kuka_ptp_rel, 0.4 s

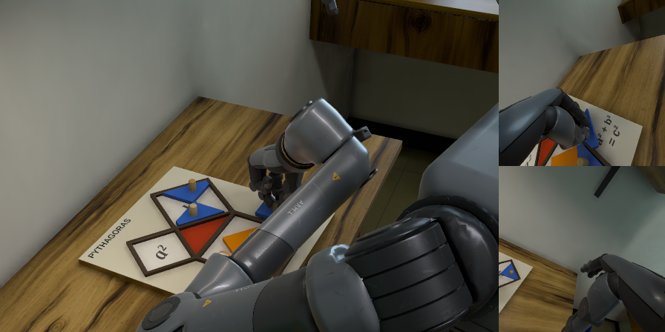R joints 71 89 -38 123 85 -85 53, 542 -247 1122, 0 0 -100, 100 0 0, 96, tips 17 -13 122, 29 106 124, 6 107 125, -18 107 121. L joints 48 27 -65 124 21 -96 71, 451 -77 850, 0 0 -100, -96 29 0, 2, tips 16 -38 123, 24 -54 124, 6 -59 124, -13 -40 61. Torso joints 553. Camera -128 715 1582, 52 -64 -56, -78 -63 0

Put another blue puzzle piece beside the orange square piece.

R: PTP_REL {A1 0.13, A2 -0.17, A3 -0.05, A4 0.01, A5 -0.09, A6 -0.17, A7 0.11}
L: PTP_REL {A1 -0.90, A2 3.41, A3 4.36, A4 4.68, A5 2.84, A6 -2.22, A7 -2.19}
L: GRIP(0.0)
L: SET_ring({ring_x -0.1, ring_y -1.0, ring_z -3.6})
